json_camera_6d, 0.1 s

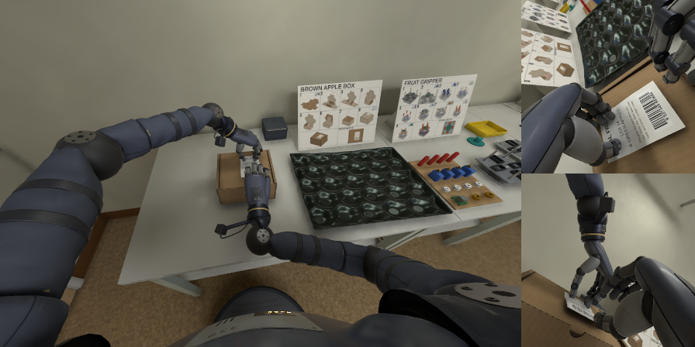R -32 10 593, -6 -30 95, -4 -95 -31, 27, tips 15 25 125, 21 67 125, 4 67 125, -12 68 121, -28 70 109. L -45 -62 694, 1 63 77, -99 13 -10, 27, tips 13 -26 124, 21 -69 126, 4 -68 125, -13 -69 121, -27 -72 109. Camera 610, 0 -64 -77
{"right": {"position": [-0.032, 0.010, 0.593], "rotation": [-0.997, 0.055, -0.047, -0.038, -0.951, -0.305], "gripper": 0.027, "thumb": [0.015, 0.025, 0.125], "index": [0.021, 0.067, 0.125], "middle": [0.004, 0.067, 0.125], "ring": [-0.012, 0.068, 0.121], "little": [-0.028, 0.070, 0.109]}, "left": {"position": [-0.045, -0.062, 0.694], "rotation": [0.166, 0.764, -0.624, -0.986, 0.132, -0.101], "gripper": 0.027, "thumb": [0.013, -0.026, 0.124], "index": [0.021, -0.069, 0.126], "middle": [0.004, -0.068, 0.125], "ring": [-0.013, -0.069, 0.121], "little": [-0.027, -0.072, 0.109]}}

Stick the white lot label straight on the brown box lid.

{"right": {"position": [-0.005, -0.006, 0.584], "rotation": [-0.997, 0.055, -0.047, -0.038, -0.952, -0.304], "gripper": 0.027, "thumb": [0.015, 0.025, 0.124], "index": [0.022, 0.067, 0.125], "middle": [0.004, 0.067, 0.125], "ring": [-0.012, 0.068, 0.121], "little": [-0.028, 0.071, 0.109]}, "left": {"position": [-0.045, -0.044, 0.692], "rotation": [0.161, 0.758, -0.633, -0.987, 0.124, -0.102], "gripper": 0.029, "thumb": [0.014, -0.027, 0.124], "index": [0.022, -0.069, 0.126], "middle": [0.004, -0.073, 0.126], "ring": [-0.013, -0.069, 0.121], "little": [-0.027, -0.072, 0.109]}}
